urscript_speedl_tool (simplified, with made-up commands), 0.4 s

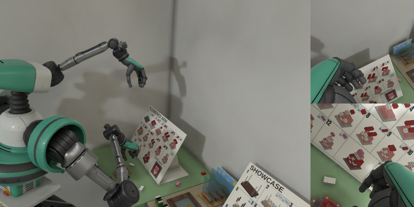R -111 770 1100, -2 100 4, 84 0 55, 15, tips 16 26 124, 15 68 125, 6 43 73, -10 40 65, -21 39 59. L -79 379 1147, 5 94 -35, -91 -10 -40, 45, tips 15 -17 124, 21 -77 125, 4 -77 125, -13 -77 122, -28 -80 109. Base. Camera 878, 1 38 92, 100 -3 0

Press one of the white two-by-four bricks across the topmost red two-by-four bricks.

right: speedl(in_tool([-0.188, 0.009, 0.004, 0.03, 0.10, -0.72]), a=5)
right: rq_move(197)
right: set_thumb([-0.001, -0.003, 0.000])
right: set_index([-0.001, 0.002, 0.002])
right: set_middle([0.000, 0.000, -0.001])
right: set_ring([0.002, 0.000, 0.000])
right: set_little([-0.001, 0.001, 0.001])
left: speedl(in_tool([0.000, 0.000, 0.000, 0.00, 0.00, 0.00]), a=5)
left: rq_move(135)
left: set_thumb([0.000, 0.000, 0.000])
left: set_index([0.000, 0.000, 0.000])
left: set_middle([0.000, 0.000, 0.000])
left: set_ring([0.000, 0.000, 0.000])
left: set_little([0.000, 0.000, 0.000])
set_base([0.000, 0.000, 0.000])
